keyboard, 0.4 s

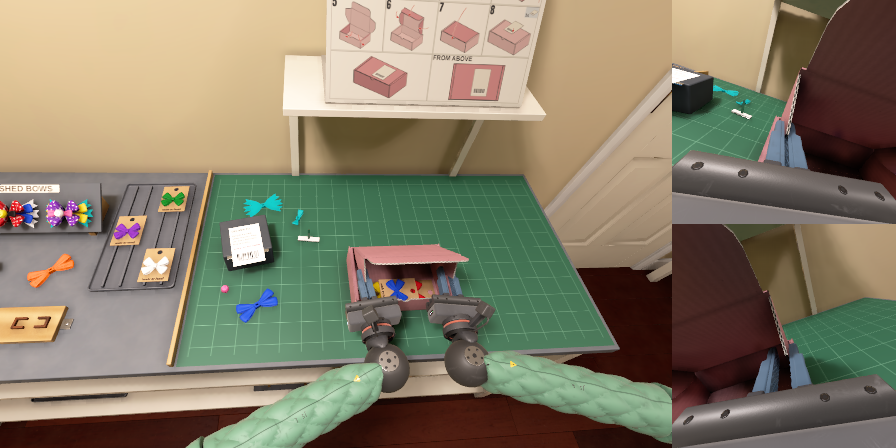R 312 694 385, 1 7 100, 100 8 -1, 15. L 112 693 370, -17 6 98, 98 -8 17, 2. Base. Camera 796, 6 80 60, 100 -7 0

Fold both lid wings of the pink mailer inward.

R> d8 r6 s47 k2 q2 l1 z11 L> x2
